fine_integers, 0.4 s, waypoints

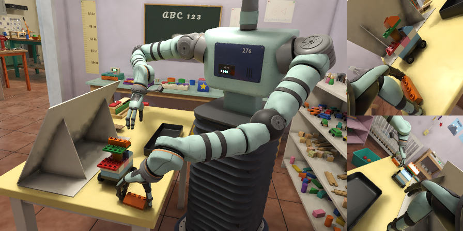R 350 -282 119, 0 0 -100, 93 36 0, 76, tips 13 -5 104, 18 84 105, 3 84 106. L 571 -50 15, 0 0 -100, -28 96 0, 74, tips 13 3 105, 18 -83 106, 3 -83 105. Base. Camera 938 341 457, -75 -57 -33, -61 79 5
34971,-28237,11945,-17799,-25880,-10,7593,1265,-487,10408,1792,8358,10499,290,8374,10560,57078,-4970,1452,-4402,31084,-23,7378,1278,341,10467,1759,-8297,10601,346,-8298,10529,0,0,0

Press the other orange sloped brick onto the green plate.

34963,-28224,11950,-17813,-25897,-22,7624,1262,-498,10405,1791,8286,10514,291,8369,10564,57073,-4983,1459,-4292,31139,40,6116,1282,-352,10460,1760,-7756,10549,349,-7518,10529,10,-3,2
